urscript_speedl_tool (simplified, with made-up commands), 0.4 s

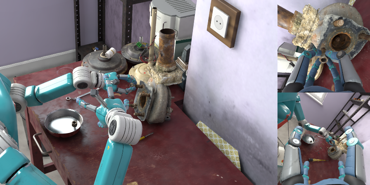R -65 850 1079, -32 29 90, 94 19 27, 126, tips 0 -73 123, 72 0 123, 0 72 123, -72 0 123. L 25 1098 1505, 92 31 26, 21 16 -96, 17, tips 0 15 123, 17 0 124, 0 -16 123, -17 0 123. Camera 1227, 3 60 80, 100 -5 0

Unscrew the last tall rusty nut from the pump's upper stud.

right: speedl(in_tool([0.000, 0.000, 0.000, 0.00, 0.00, 0.00]), a=5)
right: rq_move(0)
right: set_thumb([0.000, 0.000, 0.000])
right: set_index([0.000, 0.000, 0.000])
right: set_middle([0.000, 0.000, 0.000])
right: set_ring([0.000, 0.000, 0.000])
left: speedl(in_tool([-0.002, -0.001, -0.002, 0.00, 0.00, 1.34]), a=5)
left: rq_move(198)
left: set_thumb([0.000, 0.020, 0.002])
left: set_index([0.023, 0.000, 0.002])
left: set_middle([0.000, -0.022, 0.003])
left: set_ring([-0.021, 0.000, 0.002])
